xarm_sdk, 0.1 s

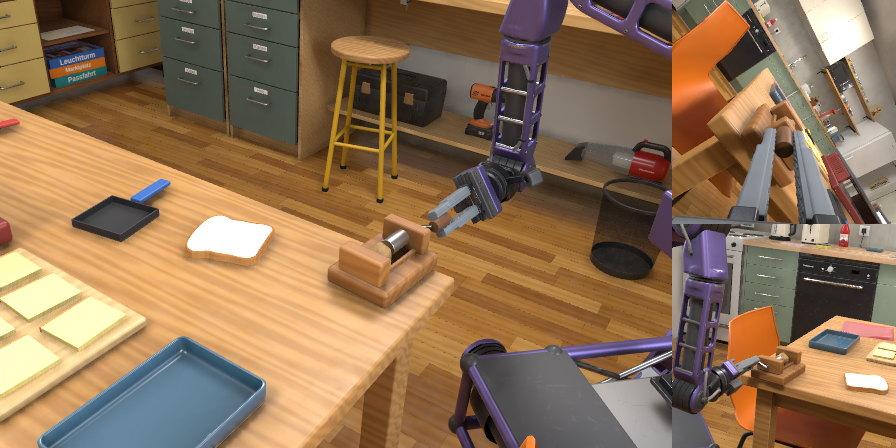R 368 -186 804, 76 65 0, 39 -45 80, 17. Camera 690 556 1258, -19 -84 -51, -98 19 5
arm.set_servo_cartesian([368.0, -185.8, 803.7, 90.0, -36.9, 130.8])
arm.set_gripper_position(181)

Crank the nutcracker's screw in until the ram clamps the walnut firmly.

arm.set_servo_cartesian([367.9, -185.9, 805.8, 90.3, -42.3, 130.6])
arm.set_gripper_position(330)
